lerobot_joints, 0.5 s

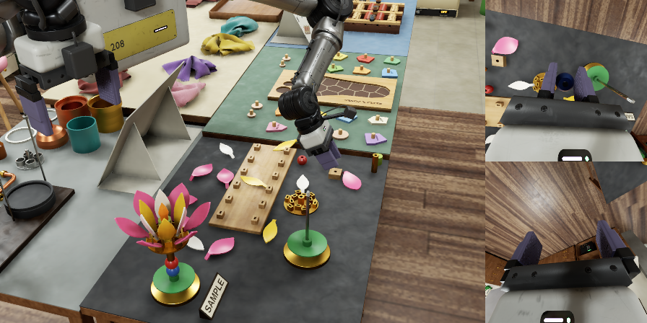R joints 111 64 -86 101 104 -110 39, 470 -391 650, 0 0 -100, 0 100 0, 94. L joints 56 54 -100 118 22 -76 -72, 430 277 205, 46 21 -86, 42 -91 0, 31. Torso joints 553. Base. Camera 1073 -701 975, -58 60 -55, 74 68 -5
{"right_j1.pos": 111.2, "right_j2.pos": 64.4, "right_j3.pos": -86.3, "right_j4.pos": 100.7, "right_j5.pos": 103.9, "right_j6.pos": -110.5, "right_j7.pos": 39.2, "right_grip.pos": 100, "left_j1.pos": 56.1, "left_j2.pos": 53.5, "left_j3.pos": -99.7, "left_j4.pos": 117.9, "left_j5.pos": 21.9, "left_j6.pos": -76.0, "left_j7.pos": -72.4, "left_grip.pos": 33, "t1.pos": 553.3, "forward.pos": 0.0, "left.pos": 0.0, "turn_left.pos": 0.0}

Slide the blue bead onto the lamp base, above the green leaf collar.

{"right_j1.pos": 111.2, "right_j2.pos": 64.4, "right_j3.pos": -86.4, "right_j4.pos": 100.8, "right_j5.pos": 103.9, "right_j6.pos": -110.4, "right_j7.pos": 39.2, "right_grip.pos": 100, "left_j1.pos": 59.6, "left_j2.pos": 36.6, "left_j3.pos": -95.4, "left_j4.pos": 114.2, "left_j5.pos": 28.9, "left_j6.pos": -89.2, "left_j7.pos": -70.5, "left_grip.pos": 24, "t1.pos": 553.6, "forward.pos": -0.1, "left.pos": -0.2, "turn_left.pos": 0.0}
